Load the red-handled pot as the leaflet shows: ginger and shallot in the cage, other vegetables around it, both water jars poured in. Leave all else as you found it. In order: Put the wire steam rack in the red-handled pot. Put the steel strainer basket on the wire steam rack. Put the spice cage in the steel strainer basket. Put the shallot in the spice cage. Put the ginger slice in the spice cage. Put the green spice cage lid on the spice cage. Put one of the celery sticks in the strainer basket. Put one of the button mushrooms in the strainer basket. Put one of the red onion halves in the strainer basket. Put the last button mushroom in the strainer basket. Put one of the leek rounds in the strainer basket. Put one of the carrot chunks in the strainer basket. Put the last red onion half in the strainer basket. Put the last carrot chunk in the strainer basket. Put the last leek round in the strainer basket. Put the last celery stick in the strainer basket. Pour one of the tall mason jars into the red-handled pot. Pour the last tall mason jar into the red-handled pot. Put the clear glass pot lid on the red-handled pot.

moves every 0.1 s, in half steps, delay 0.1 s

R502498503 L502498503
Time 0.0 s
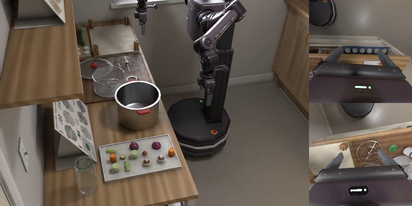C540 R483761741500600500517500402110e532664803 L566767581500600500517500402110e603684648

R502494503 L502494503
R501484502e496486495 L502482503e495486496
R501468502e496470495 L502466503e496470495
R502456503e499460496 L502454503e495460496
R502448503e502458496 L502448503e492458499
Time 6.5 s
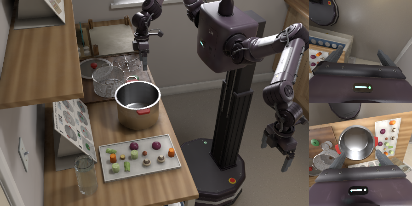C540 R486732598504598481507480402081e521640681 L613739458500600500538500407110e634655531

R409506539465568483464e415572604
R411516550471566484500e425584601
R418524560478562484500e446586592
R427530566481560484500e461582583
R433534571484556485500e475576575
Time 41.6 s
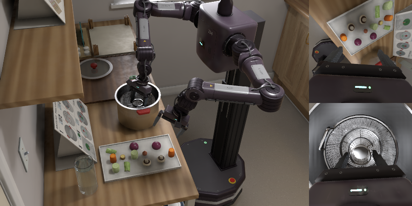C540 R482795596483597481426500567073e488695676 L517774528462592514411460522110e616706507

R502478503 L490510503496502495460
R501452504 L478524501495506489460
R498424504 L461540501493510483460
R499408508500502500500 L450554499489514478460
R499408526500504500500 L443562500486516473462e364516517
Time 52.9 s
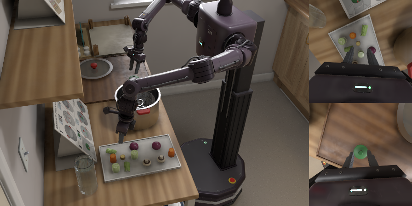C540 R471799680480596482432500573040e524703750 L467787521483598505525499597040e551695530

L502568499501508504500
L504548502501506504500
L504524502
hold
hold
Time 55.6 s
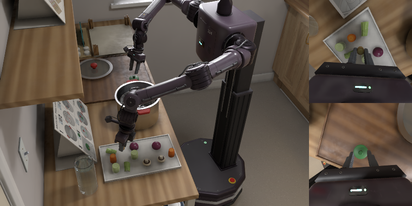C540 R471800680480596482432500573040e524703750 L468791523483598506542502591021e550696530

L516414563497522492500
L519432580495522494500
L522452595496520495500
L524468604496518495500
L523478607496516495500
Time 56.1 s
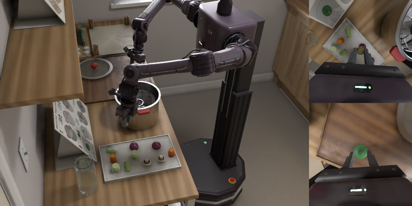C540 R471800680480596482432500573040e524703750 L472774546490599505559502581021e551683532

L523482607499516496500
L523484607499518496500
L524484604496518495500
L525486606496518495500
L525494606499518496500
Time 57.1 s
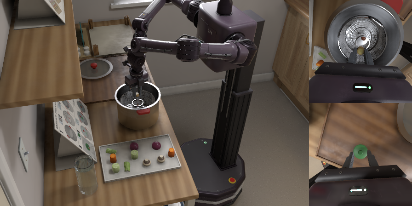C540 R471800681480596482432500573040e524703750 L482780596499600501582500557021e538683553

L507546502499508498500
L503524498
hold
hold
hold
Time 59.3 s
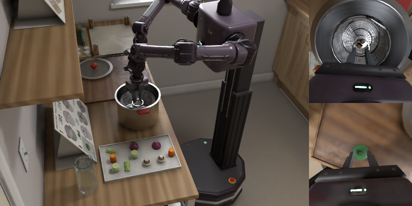C540 R472807680481596482432500573040e521704748 L482780595499600500581501558027e539682551

R504510499 L496442424502472506500
L494472403504468505500
L493494391504466505500
R502498499 L493506389502466506500
L491508390503466508500
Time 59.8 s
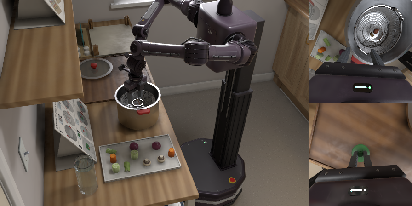C540 R472810680481596482432500573016e520704748 L479770571494600502561502579067e549680536

L491508390503466508500
L491508390502466506500
L493506391502468506500
L491506390502468506500
L493508389502466506500
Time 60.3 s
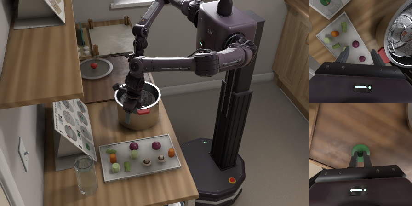C540 R472810680481596482432500573016e520704748 L476772541487599502533503594067e557684526

L493510391503466508500
L492516394503468508500
L494528403502470506500
L495546425501474504500
L498566450501478504500
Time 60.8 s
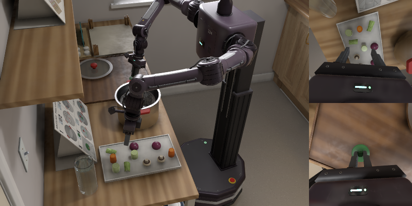C540 R472810680481596482432500573016e520704748 L474778512482598500503501600067e558692523

L500580473501484504500
L502582489500488503500
L503566500500492503500
L504546502
L503524500
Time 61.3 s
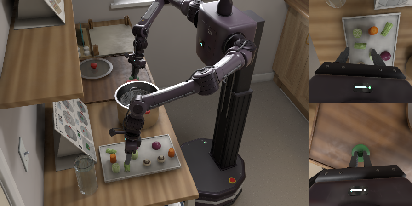C540 R472810680481596482432500573016e520704748 L473798507480598498491500600067e556703524

hold
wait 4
R503500500 L504498502
hold
hold
hold
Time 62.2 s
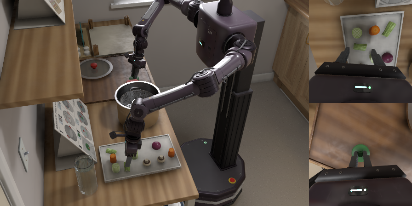C540 R472810680480596482432500573016e520704748 L473800507479598498491500600067e556703524

R503476500
R503448500
R503420500
R503404498
R505396489
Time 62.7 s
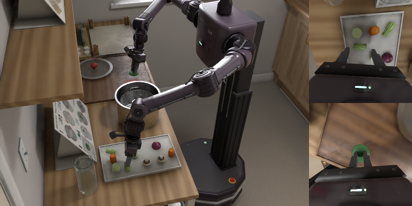C540 R472794681480596481432500573016e526704752 L473800507479598498491500600067e556703524

R505396476
R506406454502502499500
R509422431
R512444412
R514462401
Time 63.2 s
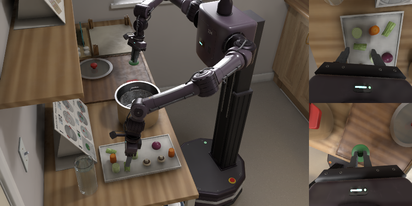C540 R474772666481596482432500574016e517698745 L473800507480598498491500600067e556703524

R515480395
R515492392e422470413 L503498500
R515496392e429468403
R515496395
R515494395
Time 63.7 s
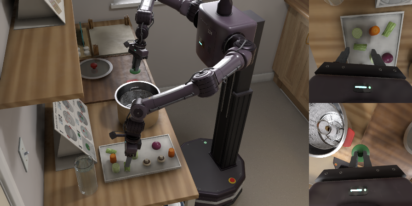C540 R477769637481597483432500574016e497690721 L473800507480598498491500600067e556703524

R517496394
R517498394
R515500398
R514510403
R514520411e491504403
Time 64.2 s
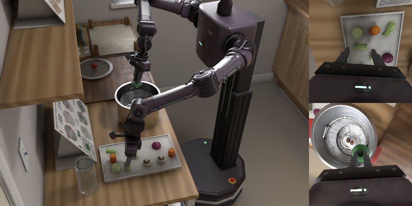C540 R481770608481597483432500574016e489688692 L473800507479598498491500600067e556703524

R510538429
R508552450
R504552475
R501542494
R501524504
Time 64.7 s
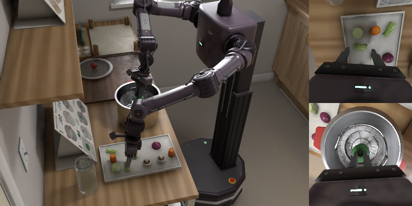C540 R482782595481597483432500574016e488694678 L473800507479598498491500600067e556703524

hold
hold
hold
hold
hold
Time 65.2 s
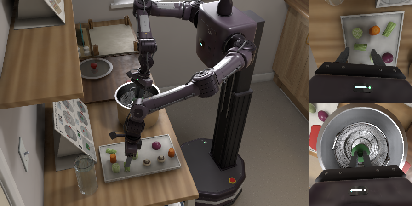C540 R482783596481597482432500574016e488694678 L473800507479598498491500600067e556703524

R501498504
R499498506
hold
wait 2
R501500502
R501506502
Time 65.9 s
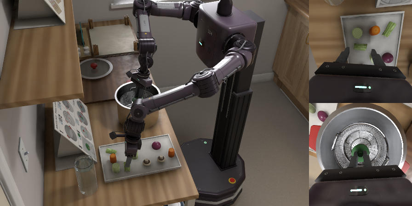C540 R482783596481597482432500574016e488694678 L473800507479598498491500600067e556703524

R501510502
R500510503
R501508504
R502508503
R502508503
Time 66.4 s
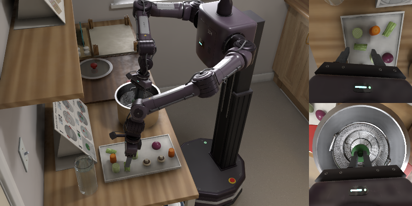C540 R482786596481597482432500574016e488696678 L473800507479598498491500600067e556703524

R502510503
R502510503
R502514503
R502518503
R501522502
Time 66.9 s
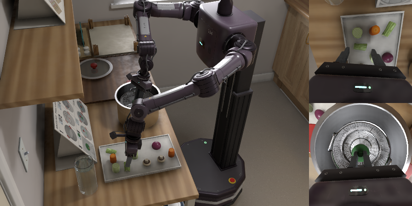C540 R482787596480596482432500574016e487697678 L473800507479598498491500600067e556703524

R501500502500500500500
hold
hold
hold
hold
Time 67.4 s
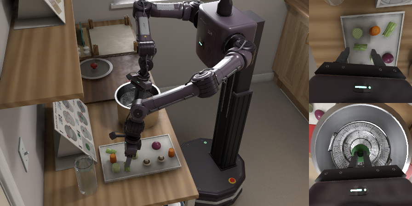C540 R482787596480596482432499574016e488697678 L473800507479598498491500600067e556703524

hold
R504490505500500497500
R504482505
R501482502
hold
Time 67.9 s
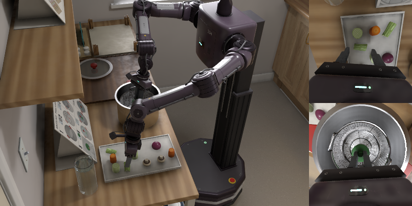C540 R482785596481597483432500574016e488696678 L473800507480598498491500600067e556703524

hold
hold
R501500504
R501506504498500501515
R501508504
R502504503
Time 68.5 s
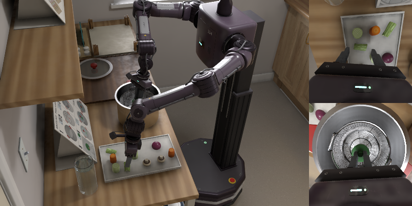C540 R482786596481596482432500574016e487697678 L473800507479598498491500600067e556703524

R502500503
hold
hold
hold
hold
hold
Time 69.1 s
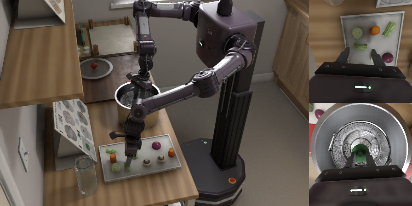C540 R482787596480596482432500574031e487697678 L473800507479598498491500600067e556703524

R502476503 L502512503500502500500
R502452506 L502526503500504500500
R499434513500502500500 L502536503500504500500
R497430527500504503500 L501538502498504501500
R490444554496510505500e505466551 L501534502498504501500
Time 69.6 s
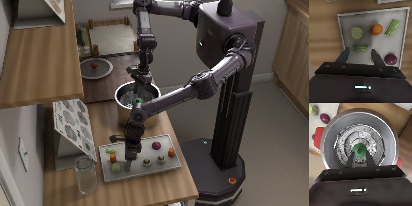C540 R482774599479596482433500575031e488691682 L473808507479598499494500600067e554708526

R483464582496514508500e510460575 L502524503500504500460
R480476599496516508500e514472587 L501514504500502500460
R481480603496518508500e518488596 L502506506500500500460
R479482604496520508500
R479480604497520510500 L504500502500500500460
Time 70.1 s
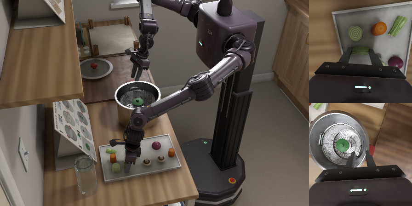C540 R476767624469593482446499584031e492685708 L473812507480598499495500600049e553711528

R481480603495518511500 L503498500498500501490
R480482601494518509500 L504498502498500501490
R478482603496518508500 L504498502500500500490
R481480603497518510500 L504498502500500500490
R481480603497518510500
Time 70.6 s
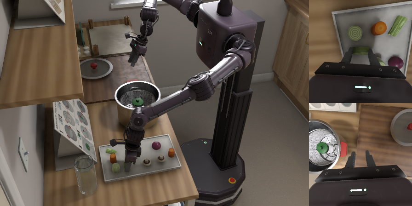C540 R470762652458589484462499592031e507691736 L473812507479598499495500600047e553711527

R480480601495518511500
R482482597496518508500
R483482589496516508500
R488486568498512507500
R491490546499510506500
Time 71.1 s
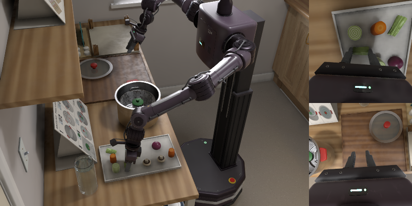C540 R465757677449585487476500597031e529702753 L473812507479598499495500600046e553711527

R497494522
hold
hold
hold
hold
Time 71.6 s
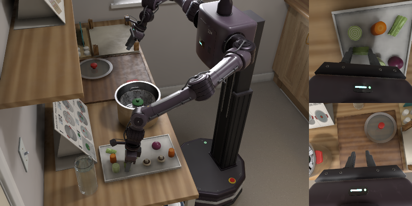C540 R464757680448584488478500598031e531703754 L473812507479598499495500600046e553711527

hold
R503498498
R505498496
hold
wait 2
L503474500
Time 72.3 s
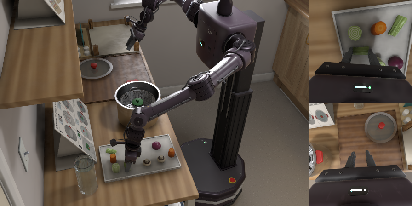C540 R464757679448584488478500598031e531703754 L473812507479598499495500600046e553711527

L503446500500498497500
L503418500
L505404506502498496500
L505400524501498494500
L504406546501498494500
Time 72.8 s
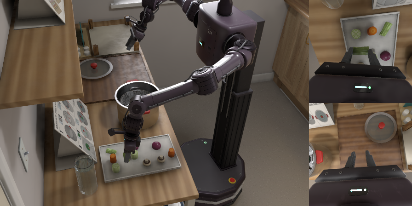C540 R464757679448584488478500598031e531703754 L473791510482598499494500600046e556698525

L500424572501496494500
L500446592501496494500
L498466603501498494500
L498474606501498494500
L499478607501498494500
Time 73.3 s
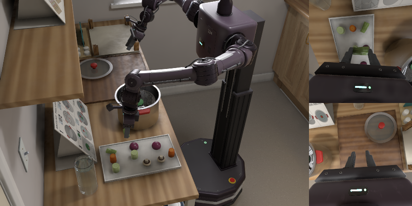C540 R464757679448584488478500598031e531703754 L472777534487599499491500600046e553691528

L499478607
L499478607500498497500e466482542
L499478607501498494500e465472553
L499476607501498494500e462474560
L498478606502498496500e466470565
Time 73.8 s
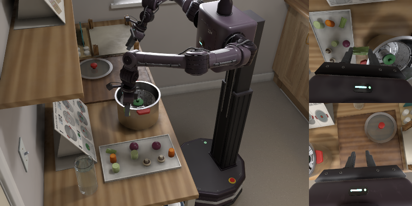C540 R464757679448585488478500598031e531703754 L470771564491600499489500599046e545685539

L499478604502498496500
L501484603502498496500e467484571
L501502596502498496500e469492572
L499526580499498496500
L501554552499498496500
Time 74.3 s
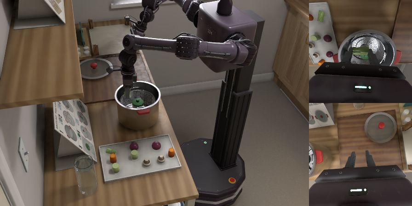C540 R464757679448584488478500598031e530703754 L469771591495600499487500599046e537681557

L503576528502498496500
L504586509503498498500
L504588499502498499500
L505586496500498497500
L504582499
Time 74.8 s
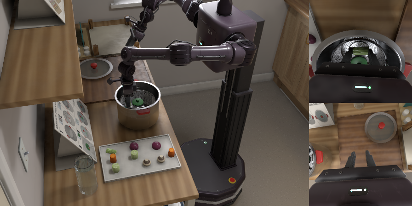C540 R464757679448585488478500598031e530702754 L469794594499600500485500599046e532696563

L504566502500498500500
L504546499500498500512
L505526496
L503512498
hold
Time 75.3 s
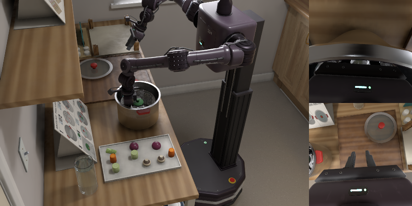C540 R464757679448584488478500598031e530702754 L469806594500600500484500599056e531704566

hold
hold
hold
L504498499
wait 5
L503500498
hold
L505498496
hold
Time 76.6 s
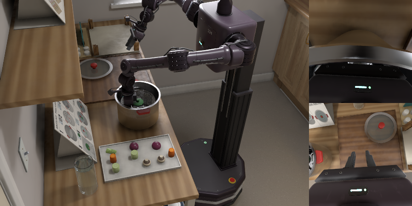C540 R464757679448584488478500598031e530702754 L469806594500600500484500599058e531704566

hold
L503476500
L503450500500498500500
L504424499500496500500
L506408498500496500500
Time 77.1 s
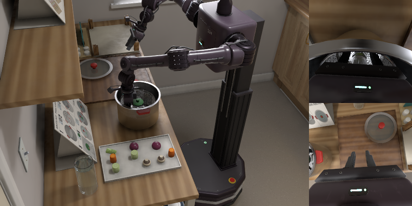C540 R464757679448585488478500598031e530703754 L469799594500600500483500599058e532698563

L506400495500494500500
L509400489500494500495
L519416471500492500500e516448478
L531440450500488497500e524452462
L543468429502486499500
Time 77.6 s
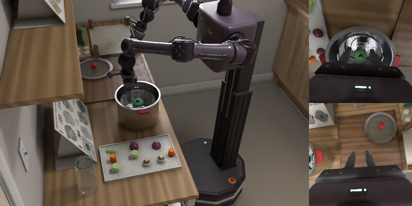C540 R464757680448584488478500598031e530702754 L472774590500600500476500597056e537682555

L549490415500484500500
L553502407500484500500
L554504408500484500500
L554504411500484500500
L554504411499484498500
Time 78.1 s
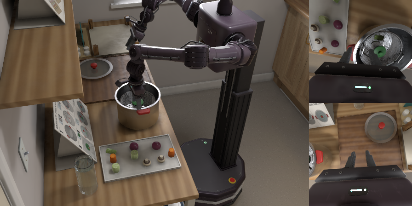C540 R464757679448585488478500598031e531702754 L485773567499600500462500593053e551681533

L553502409499484498500e554498448
L553502409500484500500e558500450
L554504408500484500500e560504454
L553504407500484500500e559506459
L553504407500484500500e558504465
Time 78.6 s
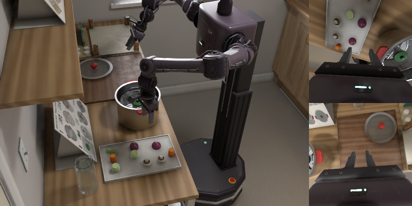C540 R464757679448585488478500598031e531703754 L499774542500600500448500586053e569681519

L553506409500484500500e556508469
L549514417500484500500
L543528429499486498500
L531550450499488498500
L516570474500492500500
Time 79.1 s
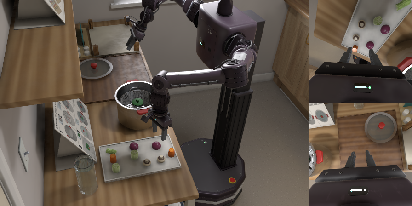C540 R464757679448584488478500598031e531703754 L512779520500600500437500577053e581686512

L507578490500494500500
L504576499
L501562502498498501500
L501544502
L503522500
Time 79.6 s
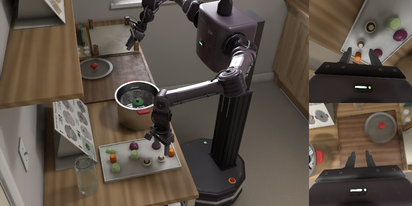C540 R464757679448585488478500598031e531703754 L513799517500600500433500575053e578694512

hold
hold
hold
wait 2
L501498502
L500498503
